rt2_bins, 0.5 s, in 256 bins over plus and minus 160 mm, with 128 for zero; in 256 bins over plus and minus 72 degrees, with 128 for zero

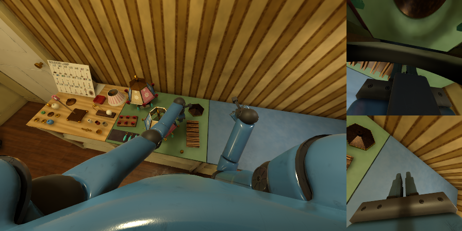R 489 -431 275, 60 -32 -74, 29 -77 57, 13. L 569 -92 77, 2 -8 -100, 97 26 0, 17. Base. Camera 100 -4 884, 54 -3 -84, -6 -100 0

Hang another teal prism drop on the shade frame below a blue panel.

0 128 128 128 128 128 128 220 128 129 127 128 128 127 174 128 128 128
